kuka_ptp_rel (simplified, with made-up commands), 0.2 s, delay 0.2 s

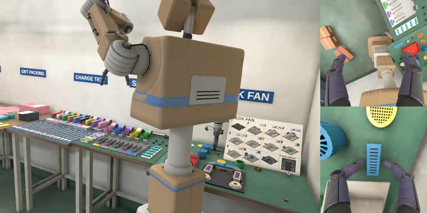R joints 13 19 52 61 -16 -83 22, 264 -600 21, 0 1 -100, 50 -87 -1, 43, tips 0 -30 146, 0 30 147. L joints 132 6 -112 85 -77 42 -104, 393 117 458, 0 0 -100, 0 -100 0, 126, tips 0 75 146, 0 -74 147. Torso joints 661. Base. Camera -637 618 558, 78 -60 -18, -60 -79 7

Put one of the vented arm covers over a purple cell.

R: PTP_REL {A1 0.17, A2 0.16, A3 -0.27, A4 -0.56, A5 0.16, A6 0.34, A7 0.03}
R: GRIP(43.1)
L: PTP_REL {A1 0.00, A2 -0.12, A3 -0.04, A4 -0.14, A5 -0.01, A6 0.05, A7 -0.04}
